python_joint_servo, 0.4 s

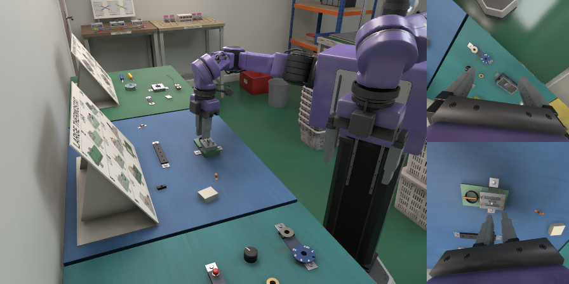R joints 110 100 78 127 -52 -116 78, 379 -414 933, 9 -1 -100, 21 98 0, 20. L joints 147 8 36 75 5 -98 62, 539 101 1099, 0 0 -100, 0 100 0, 94. Torso joints 687. Camera 1083 216 1426, -67 -56 -49, -63 77 -2
right.servo_j([1.928, 1.741, 1.361, 2.210, -0.913, -2.023, 1.359])
right.gripper.move(0.020)
left.servo_j([2.562, 0.133, 0.621, 1.307, 0.091, -1.702, 1.076])
left.gripper.move(0.094)
torso.move(0.687)

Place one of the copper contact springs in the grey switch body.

right.servo_j([1.926, 1.577, 1.190, 2.212, -1.178, -1.443, 0.439])
